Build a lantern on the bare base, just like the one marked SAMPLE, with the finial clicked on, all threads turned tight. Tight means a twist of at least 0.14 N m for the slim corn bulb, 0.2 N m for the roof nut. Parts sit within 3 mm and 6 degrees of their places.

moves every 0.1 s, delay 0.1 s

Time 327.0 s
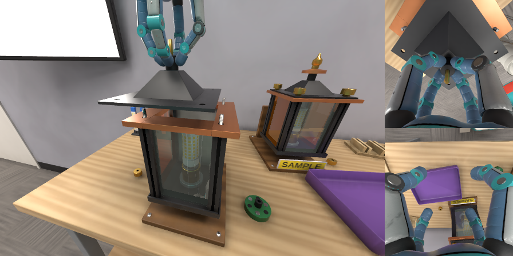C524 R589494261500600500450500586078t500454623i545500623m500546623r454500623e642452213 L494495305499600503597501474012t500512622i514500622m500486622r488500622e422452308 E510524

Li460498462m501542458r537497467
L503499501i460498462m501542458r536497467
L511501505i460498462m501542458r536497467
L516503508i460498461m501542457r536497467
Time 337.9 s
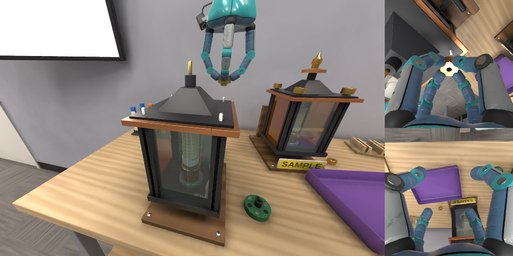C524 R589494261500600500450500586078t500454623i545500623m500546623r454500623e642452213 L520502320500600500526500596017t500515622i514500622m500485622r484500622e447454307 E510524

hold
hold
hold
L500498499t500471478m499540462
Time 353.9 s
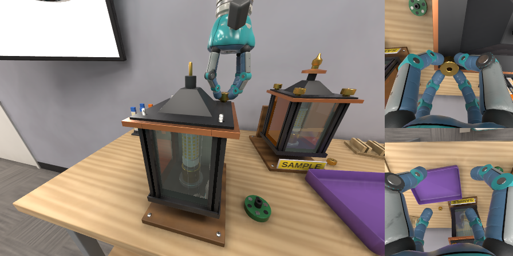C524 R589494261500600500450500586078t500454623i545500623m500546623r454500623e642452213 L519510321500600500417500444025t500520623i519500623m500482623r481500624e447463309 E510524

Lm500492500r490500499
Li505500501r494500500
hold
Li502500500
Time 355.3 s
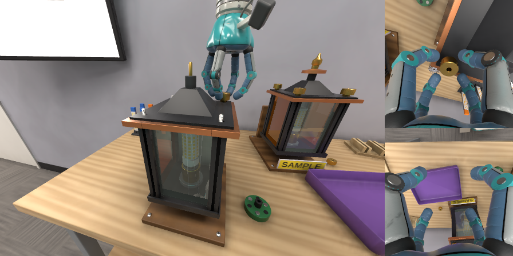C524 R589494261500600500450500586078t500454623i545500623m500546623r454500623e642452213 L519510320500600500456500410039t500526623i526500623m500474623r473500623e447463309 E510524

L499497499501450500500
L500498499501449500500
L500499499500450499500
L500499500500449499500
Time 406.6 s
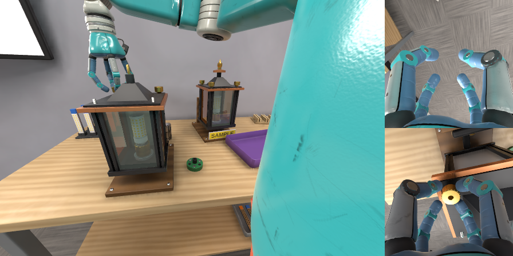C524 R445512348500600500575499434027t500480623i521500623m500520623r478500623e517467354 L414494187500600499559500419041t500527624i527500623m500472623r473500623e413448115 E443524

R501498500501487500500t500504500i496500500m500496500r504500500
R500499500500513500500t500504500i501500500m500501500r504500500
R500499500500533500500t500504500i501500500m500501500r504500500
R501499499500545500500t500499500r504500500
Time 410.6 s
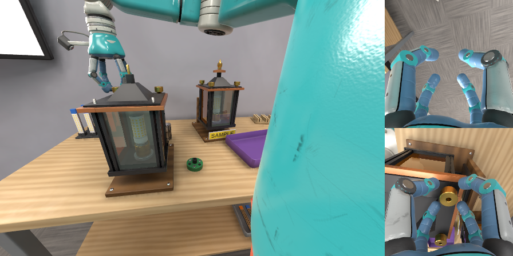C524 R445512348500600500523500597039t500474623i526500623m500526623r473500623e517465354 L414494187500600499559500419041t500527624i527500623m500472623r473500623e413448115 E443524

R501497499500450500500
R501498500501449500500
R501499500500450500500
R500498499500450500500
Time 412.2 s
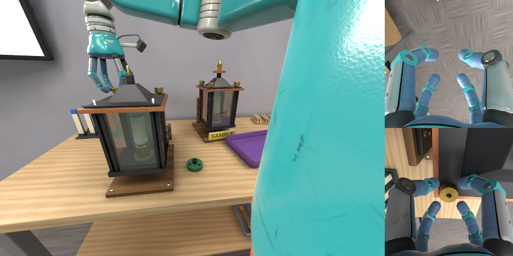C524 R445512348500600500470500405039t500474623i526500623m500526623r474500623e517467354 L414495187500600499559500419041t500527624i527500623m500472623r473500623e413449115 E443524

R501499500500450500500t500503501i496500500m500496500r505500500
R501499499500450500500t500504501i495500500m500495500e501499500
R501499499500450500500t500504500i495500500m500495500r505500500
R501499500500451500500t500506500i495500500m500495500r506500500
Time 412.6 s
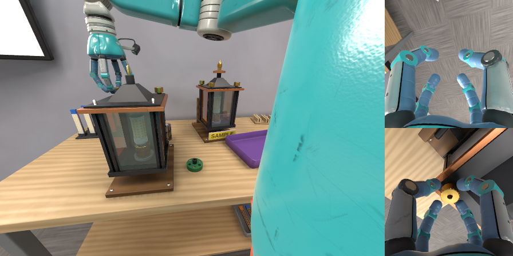C524 R445512348500600500544500410030t500478623i522500623m500522623r478500623e517467354 L414495187500600499559500419041t500527624i527500623m500472623r473500623e413449115 E443524

R501500500500452500500t500506500i495500500m500495500r506500500
R500500500501458500500t500505500i495500500m500495500r506500500
R500499499501469500500t500505500i494500500m500494500r506500500
R501499499500495500500t500505500i499500500m500499500r506500500
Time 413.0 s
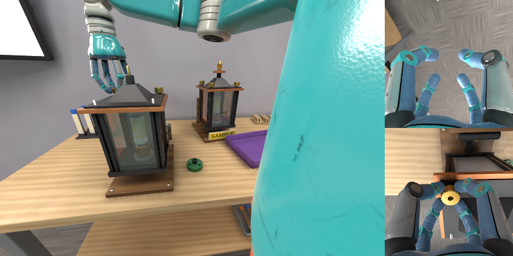C524 R445512348500600500583500445022t500484624i519500625m500518624r484500624e516468354 L414495187500600499559500419041t500527624i527500623m500472623r473500623e413449115 E443524

R500499500500520500500t500501500i499500499m500500499r504500500e501497500 Le501500500
R500499500500537500500t500509495i483500492m500484492r514500492
R501499500500546500500t500517489i471500483m500472483r525500483
R501499500500550501500t500517489i471500483m500472484
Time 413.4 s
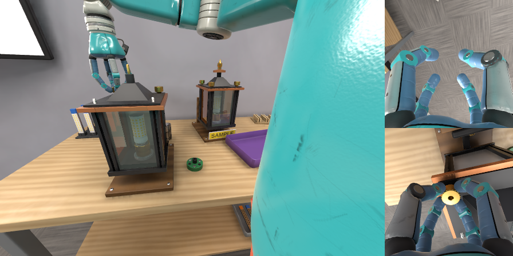C524 R445512348500600500548500412019t500485623i518500624m500517623r486500623e517467354 L414494187500600499559500419041t500527624i527500623m500472623r473500623e413448115 E443524

R501498499500550501500
R501498499499550500500i473500484m500474485e501498500
R500498498499550500500
R500498498500550500500t500519489i470500481m500472482r527500481
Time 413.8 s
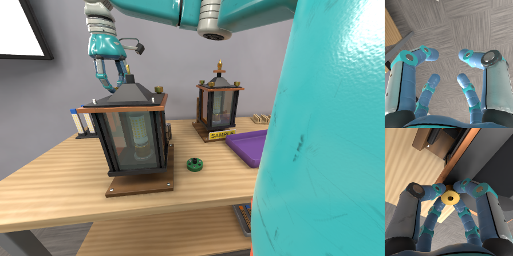C524 R445512348500600500464500407018t500485623i518500624m500517623r486500623e517467354 L414494187500600499559500419041t500527624i527500623m500472623r473500623e413448115 E443524

R500498498500550500500t500521487i467500478m500469479r529500478
R500498498500550500500t500523485i465500475m500467476r532500475e500497500 Le500501500
R500498497500550501500
R499498497500550501500
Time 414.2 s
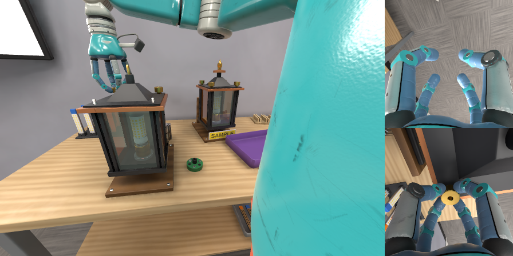C524 R445512348500600500414500449018t500485623i517500623m500516623r486500623e517466354 L414494187500600499559499419041t500527624i527500623m500472623r473500623e413448115 E443524

R499497497500549500500
R498498497500549500500
R498498497500550501500e501498500
R498497497500551501500 Le499502500
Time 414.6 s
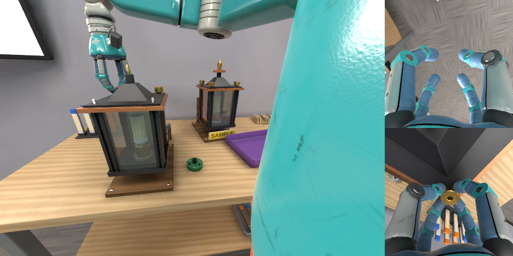C524 R445513348501600500403501523018t500485623i517500623m500516623r486500623e517467354 L414494187500600499559500419041t500527624i527500623m500472623r473500623e413448115 E443524

R497498497500550501500
R497497498500549501500e498496499
R497497498500550501500
R497497498500550501500
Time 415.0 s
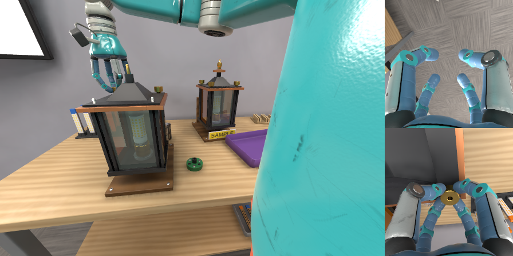C524 R445512348501600500454500589018t500485623i517500623m500516623r486500623e517465354 L414493187500600499559500419041t500527624i527500623m500472623r473500623e413449115 E443524

R497497499500551501500
R497497499500551501500
R497497499500551501500
R497497500500551501500
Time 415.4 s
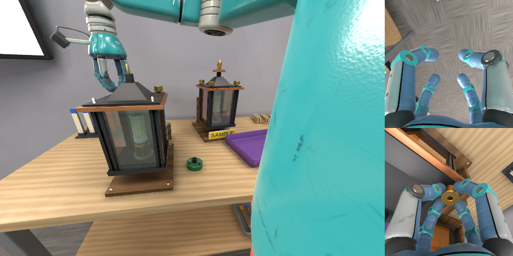C524 R445512347500600500527500596018t500487622i516500623m500518624r485500623e517465354 L414493187500600500559500419041t500527624i527500623m500472623r473500623e413449115 E443524

R497498502501550501500e498494499
R499498501500543500500t500520486i468500476m501465474r534500474
R500498501500534500500t500520487i469500477m500465475
R502498501500520500500i471500479
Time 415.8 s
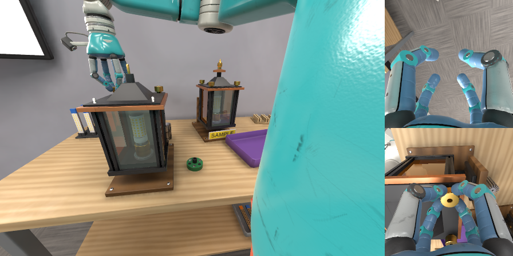C524 R445512348501600500574500567018t500488621i513500622m500519624r483500624e517464353 L414494187500600499559499419041t500527624i527500623m500472623r473500623e413449115 E443524

R502498500
R502498500
Rt500518488i471501479r537501471
Rt500514492i477501486m499471483r530501480
Rt500505498i491500496m500489496r511500495
Rt500499500i501500500m500501500r499500500
Rt500498500i502500500m500502500r498500500
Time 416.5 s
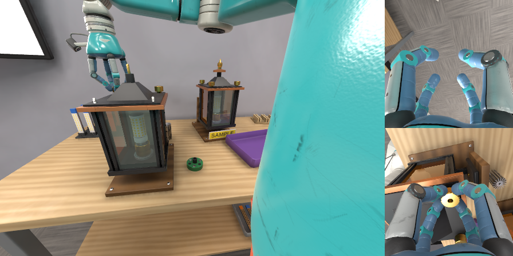C524 R444512348500600500576500565020t500487622i515500623m500521625r482500624e517464354 L414494187500600499559500419041t500527624i527500623m500472623r473500623e413449115 E443524

R502499501500501500500t500497499i502500499m500502499r497500499
Rt500497499i502500499m500503499r497500499
Rm500502500
hold
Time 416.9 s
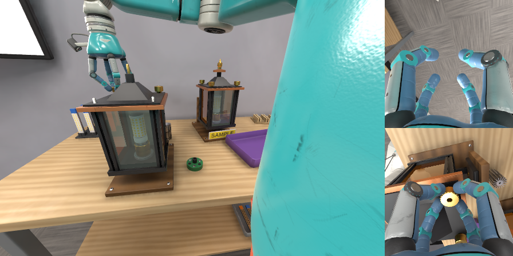C524 R445512348500600500576500564026t500484621i518500622m500523624r480500623e517464354 L414494187500600499559500419041t500527624i527500623m500472623r473500623e413449115 E443524

R501498499t500495501i506500500m500503500r495500500
R501496499t500492501i508500500m500504499r493500500
R501492499t500492502i508500501r494500500
R502482499t500494501r497500500
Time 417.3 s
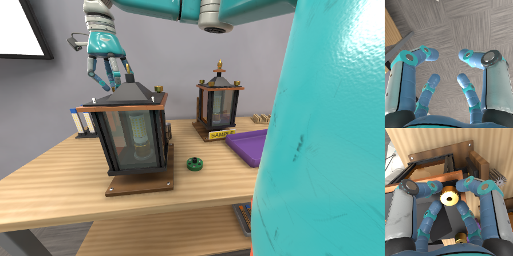C524 R445510348500600500576500564037t500476622i524500622m500526623r474500623e517463354 L414494187500600499559500419041t500527624i527500623m500472623r473500623e413449115 E443524

R504472498m500501500
R512464495500497500500
R521461491500494500500
R530467487500492500500
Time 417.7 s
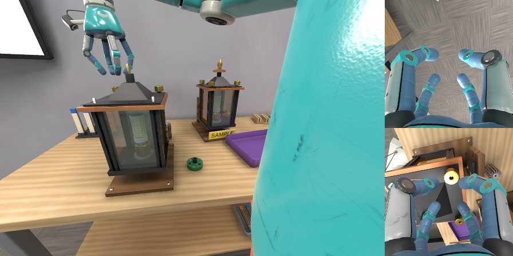C524 R451494345500600500572500569041t500473623i527500623m500527623r473500623e521457354 L414494187500600499559499419041t500527624i527500623m500472623r473500623e413449115 E443524

R537477484500490500500
R542488482500489500500
R544496481500488500500
R545500481500489499500
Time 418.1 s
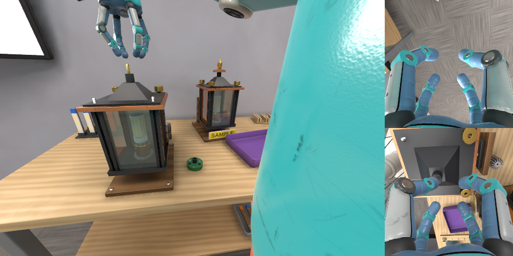C524 R467490338499600500561500579041t500473623i527500623m500527623r473500623e536454357 L414494187500600499559499419041t500527624i527500623m500472623r473500623e413449115 E443524

R545502481500490499500e540493501
R545504481500489500500
R545505481500487500500
R544506481499488499500
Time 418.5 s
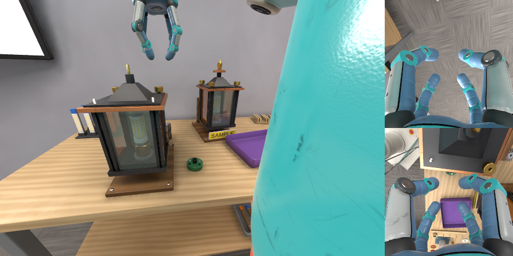C524 R487492330499600501546500589041t500473623i527500623m500527623r473500623e554451356 L414494187500600499559499419041t500527624i527500623m500472623r473500623e413449115 E443524

R542505482499489499500
R535504485500491499500
R525503489500493499500
R513501494
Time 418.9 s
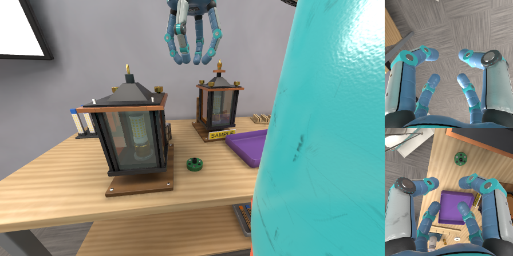C524 R503495323500600500533500594041t500473623i527500623m500527623r473500623e568449352 L414494187500600499559500419041t500527624i527500623m500472623r473500623e413449115 E443524

R504499498
R501499500
hold
hold
B499500497
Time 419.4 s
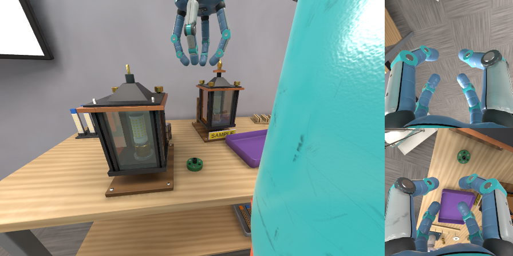C524 R504495322500600500533500594041t500473623i527500623m500527623r473500623e570449351 L414494187500600499559500419041t500527624i527500623m500472623r473500623e413449115 E443524

B497500491
B496500484
B494500477
B492499470
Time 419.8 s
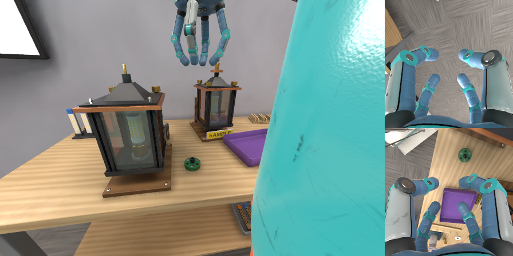C524 R504495322501600500533500594041t500473623i527500623m500527623r473500623e572449350 L414494187500600499559499419041t500527624i527500623m500472623r473500623e412449116 E443524

L501499500 B491498465
B489498459
R501499500 B487497452
B486496444
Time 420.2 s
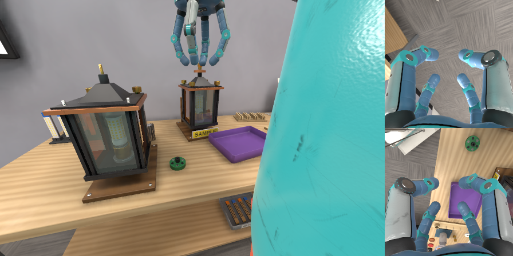C524 R504495323501600500533500594041t500473623i527500623m500527623r473500623e572449350 L414494187500600499559500419041t500527624i527500623m500472623r473500623e412449116 E443524

L501498500 B484495437
B483495428
L500499500 B482494418
B480494412
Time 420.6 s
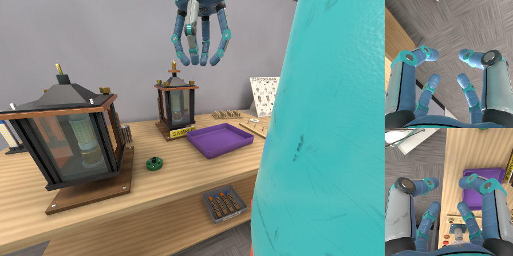C524 R504495323501600500533500594041t500473623i527500623m500527623r473500623e570449351 L414494188500600499559500419041t500527624i527500623m500472623r473500623e413449115 E443524

R501499500 L500499500 B478492405
B477491399
B477490394
B476489390
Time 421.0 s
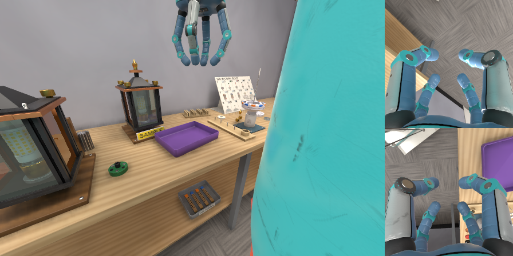C524 R504495323500600500533500594041t500473623i527500623m500527623r473500623e570449351 L414494188500600499559500419041t500527624i527500623m500472623r473500623e412449116 E443524

L500499501500501500500 B474488387
B473486386
B474484387
R500499500 B473482386
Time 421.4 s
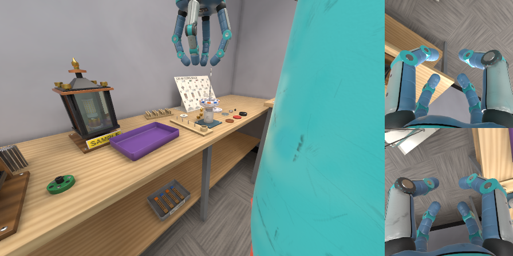C524 R504495323500600500533500594041t500473623i527500623m500527623r473500623e570449351 L414494188500600500558500419041t500527624i527500623m500472623r473500623e412449116 E443524

B472482383
B473480384
B473477389
B473476388
